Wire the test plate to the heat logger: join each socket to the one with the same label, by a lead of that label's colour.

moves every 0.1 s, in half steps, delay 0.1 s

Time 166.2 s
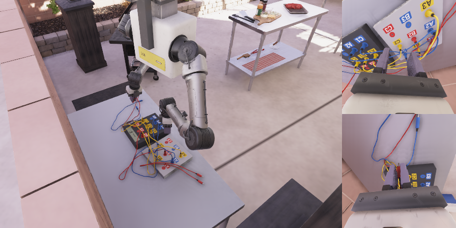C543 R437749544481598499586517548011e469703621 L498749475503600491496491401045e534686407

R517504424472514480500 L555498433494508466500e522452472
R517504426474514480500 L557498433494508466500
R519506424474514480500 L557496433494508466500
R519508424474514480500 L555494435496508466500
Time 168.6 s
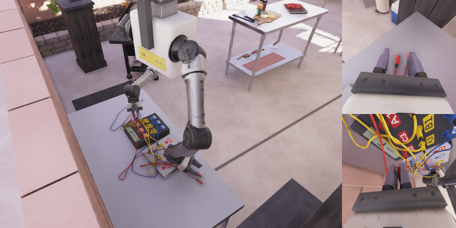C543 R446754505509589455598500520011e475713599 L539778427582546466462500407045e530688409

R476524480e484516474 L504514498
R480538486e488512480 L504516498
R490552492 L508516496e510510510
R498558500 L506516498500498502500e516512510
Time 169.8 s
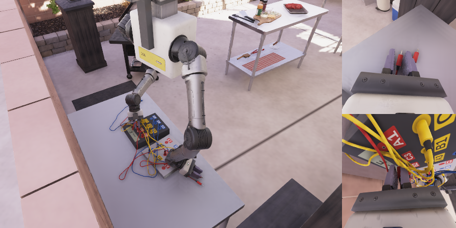C543 R446770504509589455598500520011e474713599 L541786425583546468464500407022e530693413

hold
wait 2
R500498508
R498498510
R498500508
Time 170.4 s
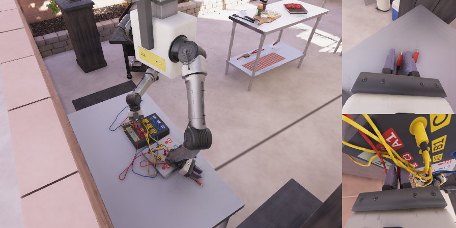C543 R447770505509589455598500520011e474713600 L541786425583546468464500407022e530693413

hold
hold
R498502504502500498500 L500502506500500500478
hold
R500504504
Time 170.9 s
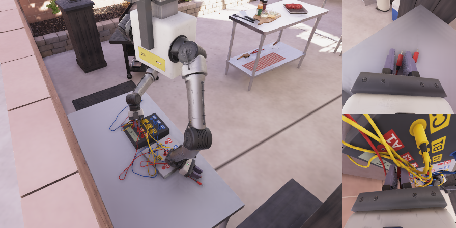C543 R446770505509589456598500520011e474713600 L541786425583546468464500407023e530693413

R500508506
R500508506
R498506504
R498506504
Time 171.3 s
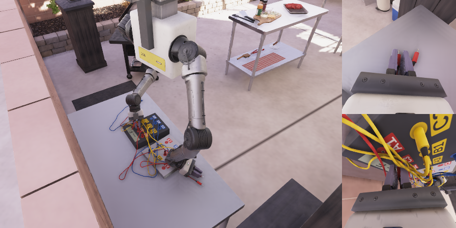C543 R446772505510589456598499520011e473714600 L541786425583546468464500407011e530693413

hold
hold
R500508506 L500502506500500500511
R498514506
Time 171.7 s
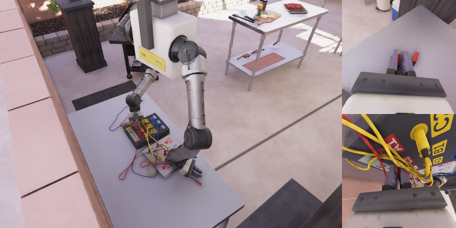C543 R446772505510589456598499520011e473714600 L541786425583546468464500407011e530693413

R498516508
R498518510
R498522512
R498526512 L500500506
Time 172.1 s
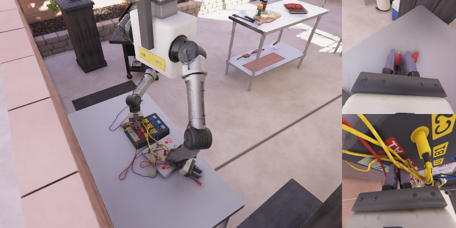C543 R446773505510588454598499520011e472713600 L541786425583546468464499407022e530693413

R498528512 L500494506
L500484506500500498518
R498518510 L496474506
R500508506 L490470506500500500500
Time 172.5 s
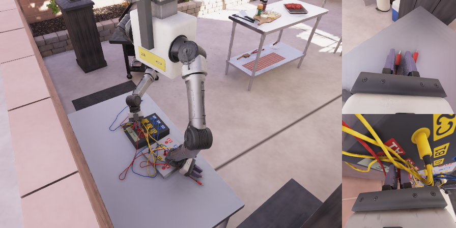C543 R446774505510588453598499520011e472714601 L541783425583545468464500407022e531691411

L486474506
R500506506 L486480506
L492488504
hold
